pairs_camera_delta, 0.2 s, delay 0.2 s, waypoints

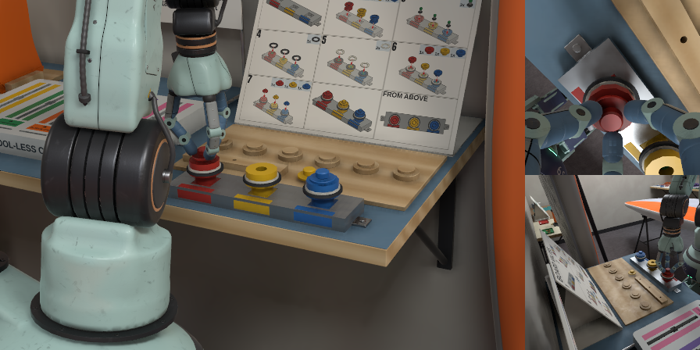R -89 -44 1343, 4 91 40, 99 0 -11, 22, tips 0 -19 147, 17 10 147, -17 10 147. Camera 1431, -4 -91 -41

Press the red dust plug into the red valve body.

position x=+0 y=+13 z=+6 grip=-15 thumb thumb_x=+0 thumb_y=+15 thumb_z=-7 index index_x=-18 index_y=-10 index_z=-10 middle middle_x=+18 middle_y=-10 middle_z=-10
